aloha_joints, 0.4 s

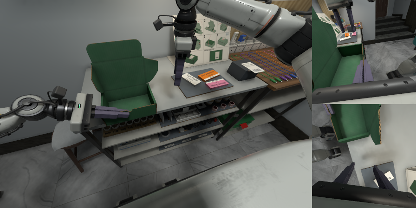R joints 100 42 -84 87 97 -104 -20, 503 -238 121, -1 -2 -100, 92 -40 0, 73. L joints 76 53 -90 108 -45 39 -68, 425 13 54, -2 -89 -45, -100 2 0, 3. Torso joints 222. Base. Head -18 49. Camera 144 -24 408, 62 -20 -76, -31 -95 0
[1.329, 0.924, -1.575, 1.879, -0.782, 0.677, -1.181, 0.02, 1.748, 0.729, -1.472, 1.524, 1.690, -1.809, -0.345, 0.57, 0.222, 0.000, 0.000, 0.000, -0.313, 0.856]

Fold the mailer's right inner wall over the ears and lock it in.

[1.327, 0.897, -1.561, 1.820, -0.764, 0.705, -1.203, 0.00, 1.758, 0.824, -1.511, 1.306, 1.600, -1.815, -0.919, 0.57, 0.221, 0.000, 0.000, 0.000, -0.312, 0.856]
